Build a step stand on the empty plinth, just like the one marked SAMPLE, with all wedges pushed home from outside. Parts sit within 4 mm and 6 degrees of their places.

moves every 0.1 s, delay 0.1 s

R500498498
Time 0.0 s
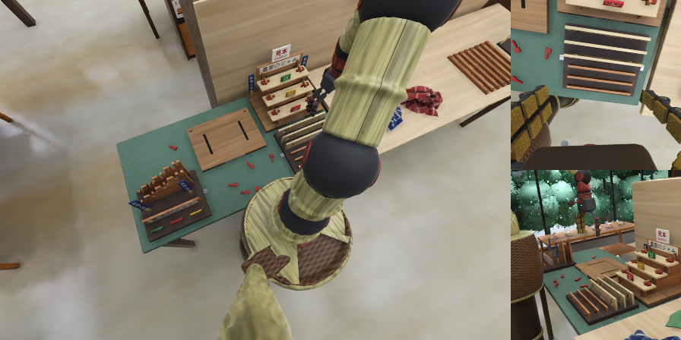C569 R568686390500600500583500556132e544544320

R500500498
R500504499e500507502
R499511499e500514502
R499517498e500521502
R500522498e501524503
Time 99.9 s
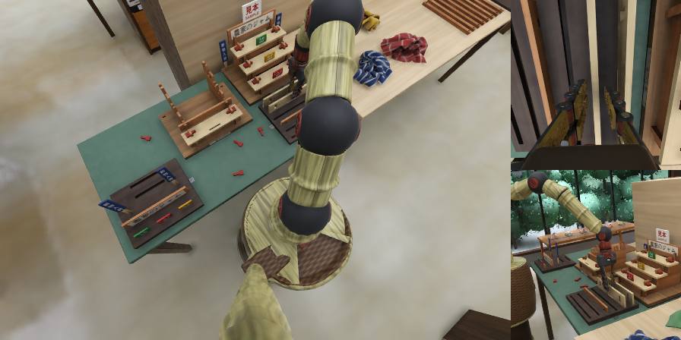C569 R545716433499600500444499583027e536576356

hold
hold
R499498499500500500473
hold
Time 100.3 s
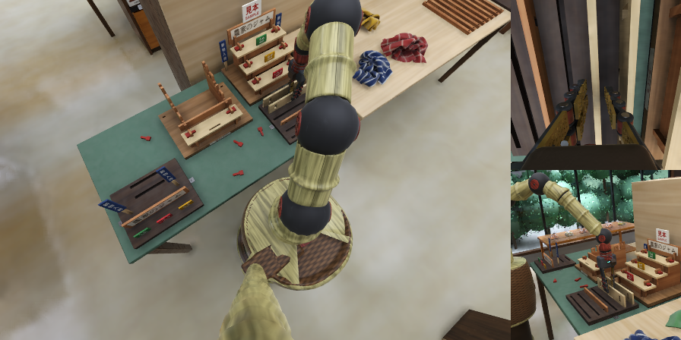C569 R545717433499600501444499583027e536576356

hold
hold
hold
hold
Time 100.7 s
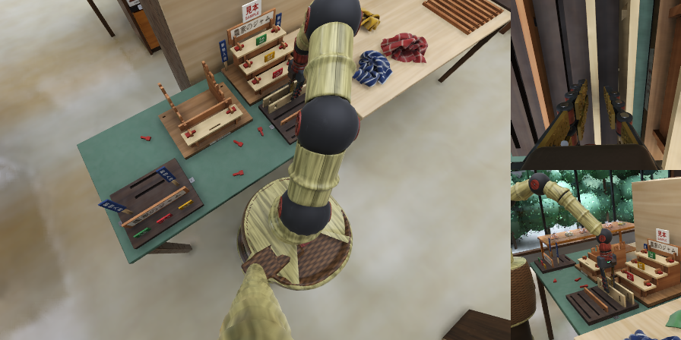C569 R545717433499600500444499583019e536577356

hold
hold
hold
hold
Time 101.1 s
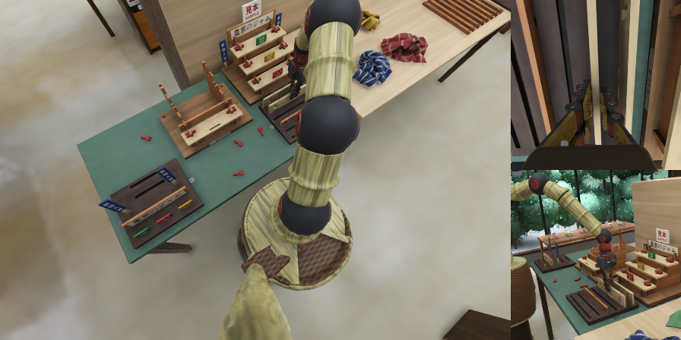C569 R545717433499600500444499583009e536577356

hold
hold
R500488499
R499476499
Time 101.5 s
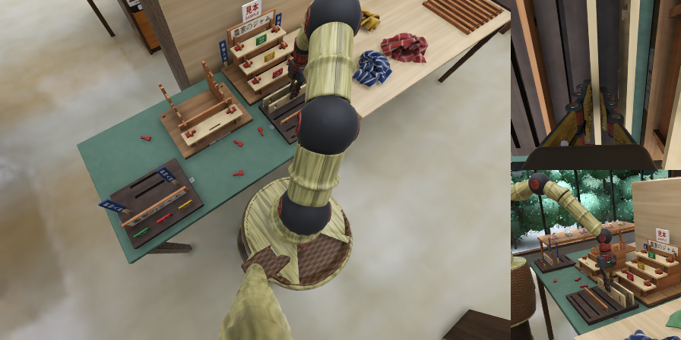C569 R545717433499600500444499583009e536577356

R495457499500502500500
R488446498500505500500
R476441498500512500500
R463446496499520501500
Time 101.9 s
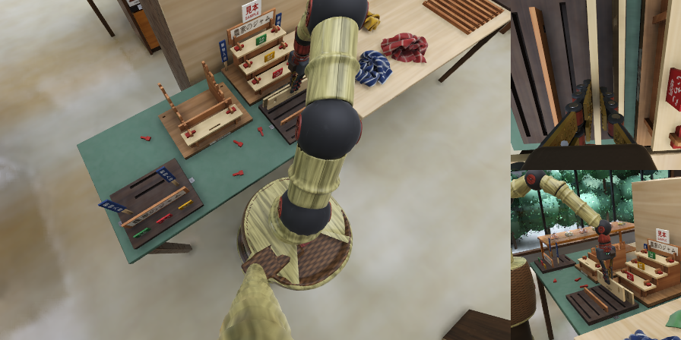C569 R542701433499600501448499585009e533565348

R451452496499530501500
R446459496499538501500
R446468495500543501500
R450474495502544502500
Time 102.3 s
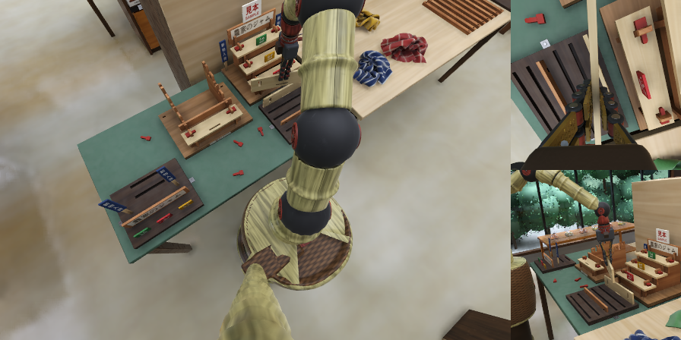C569 R526685432499600501481499598009e527558343

R454479496507544503500
R458482496511543505500
R460483496514542508500
R461482497515540511500
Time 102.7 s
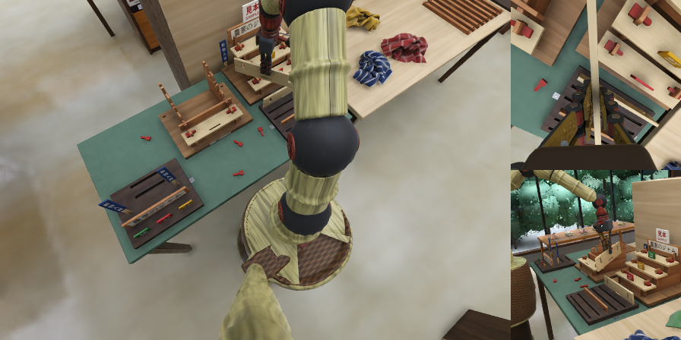C569 R506676431498599512548490587009e518550332

R462482497515539515500
R463482498515538518500
R464483498515537521500
R465483498515535523500
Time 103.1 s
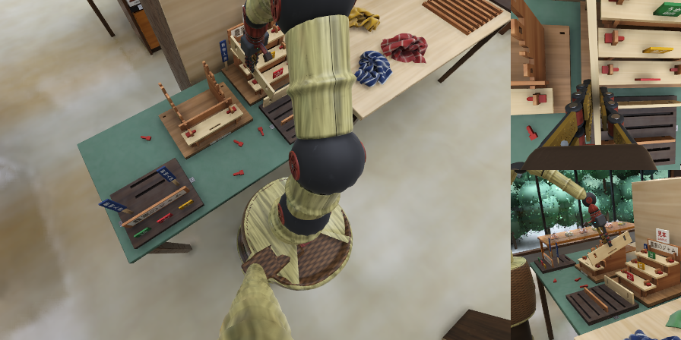C569 R491669431492593536588490547009e515545321

R466483497514532526500
R466483497513530528500
R468484498511526529500
R470485498510522528500
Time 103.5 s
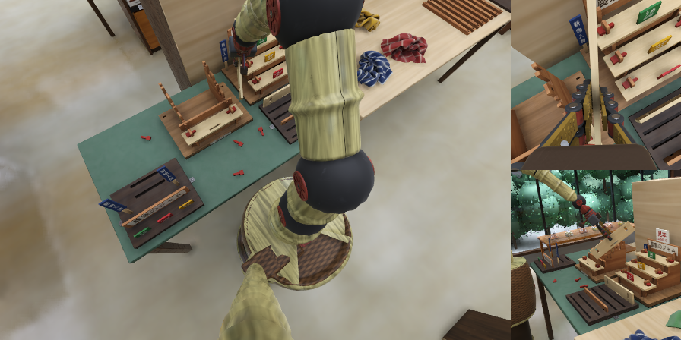C569 R477663431482579559598519505009e514543312

R472486498509519527500
R471486498508516528500
R470486497508514529500
R468486496508513533500
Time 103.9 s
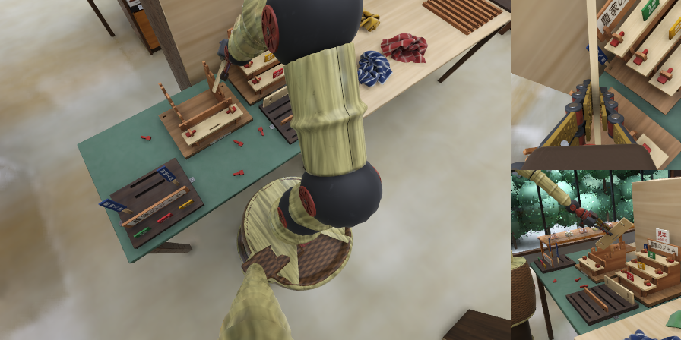C569 R467659431474565572586550486009e513544309

R463485497508512538500
R458489497507508542500
R454494496506503543500
R455503495506498538500
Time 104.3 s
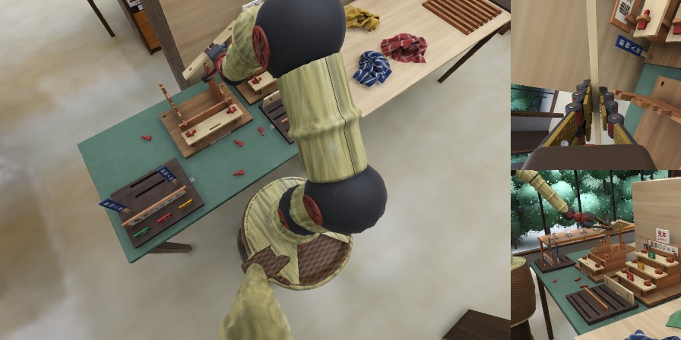C569 R453654431461540583548586481009e509549310

R457510496507495531500
R461523496508495522500
R464535496509496514500
R472544496509497507500
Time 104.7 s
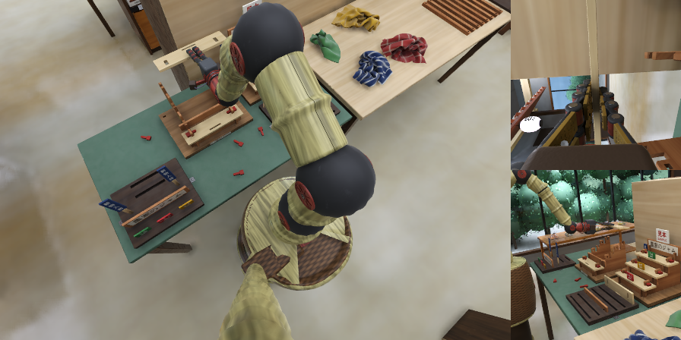C569 R435658430447512584507599490009e500563321

R483546497506498503500
R493539497503499501500
R499528498
R501515499
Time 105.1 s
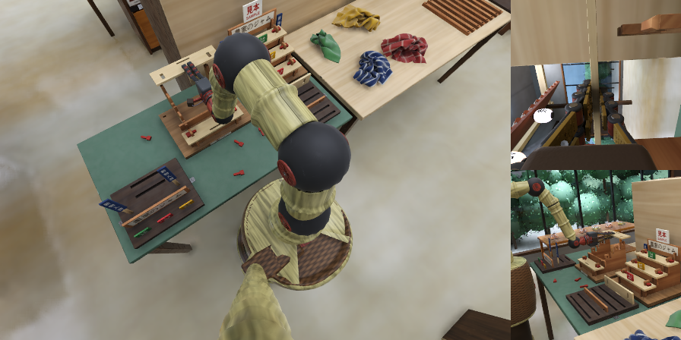C569 R427677428444501583500600499009e490583332

R501506500500500500500
R501500500
hold
hold
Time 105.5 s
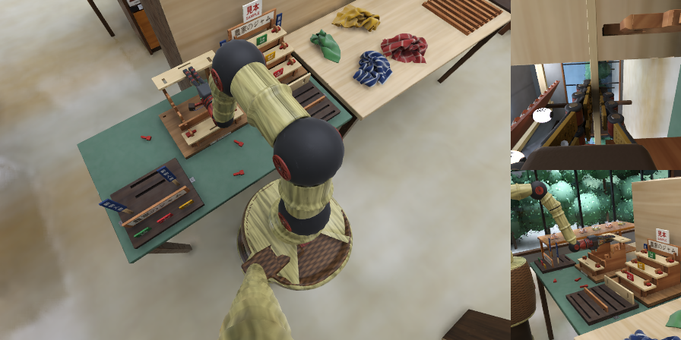C569 R427679428444501583500600499009e489585333

hold
hold
R502498500
R503498501
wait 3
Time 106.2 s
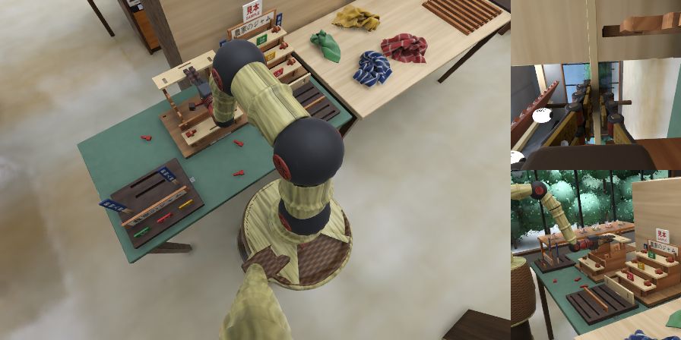C569 R427679429444501583500600499009e490585333

R500501499501500501500
R500504498501499501500
R500506498
R501503499
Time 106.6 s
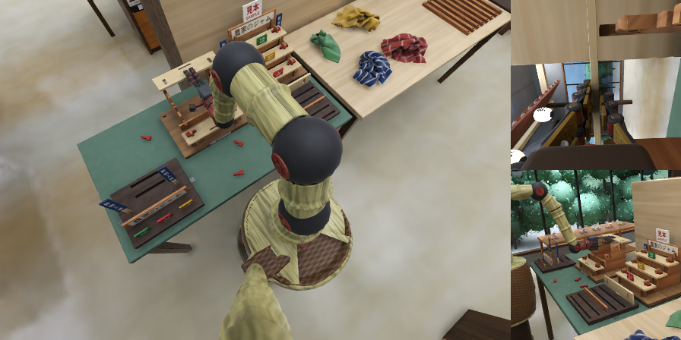C569 R427681428443500582499600500009e489587334

hold
hold
hold
R501499500500500500515
hold
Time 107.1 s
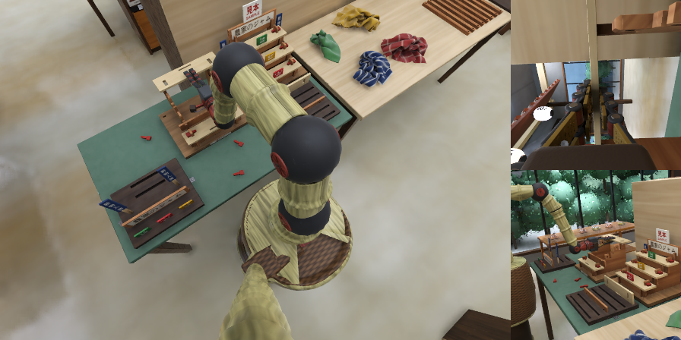C569 R427682428443499582499600500009e489587334

hold
hold
hold
hold
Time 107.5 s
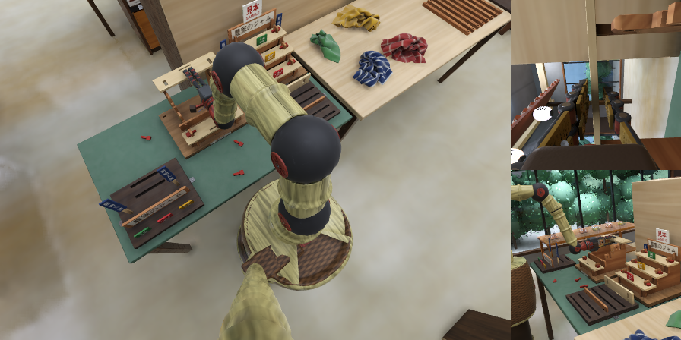C569 R427682429443500582500600500024e489587334

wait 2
R507499491
R513499483500500500540
R516498479499500499540
R513493483496501498540
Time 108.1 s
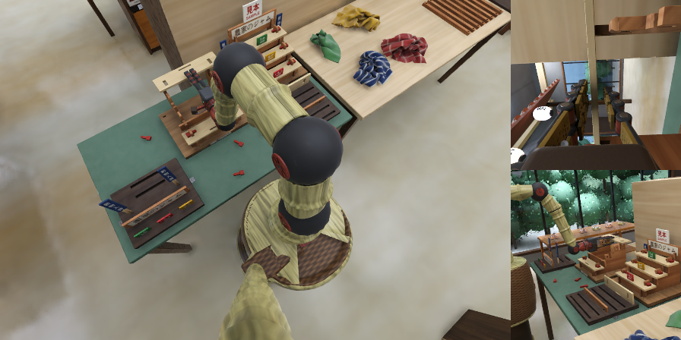C569 R429683425443500582500600500024e490586333

R508490490489502493540
R503485497482502487540
R499479503475502482540
R497477505471501480540
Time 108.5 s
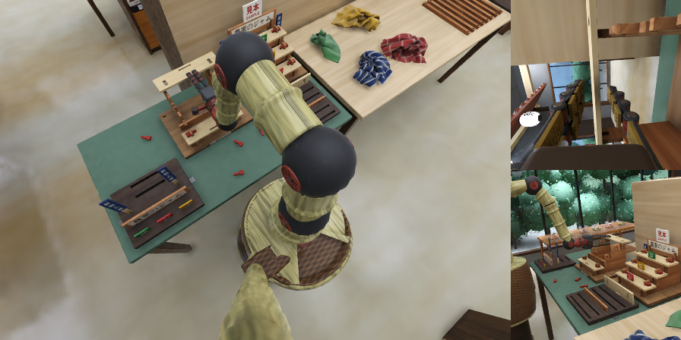C569 R432680421445516582509599487042e493574326

R495477508470501480540
R493479511471500480534
R492481513471500480500
R491481515472499481500
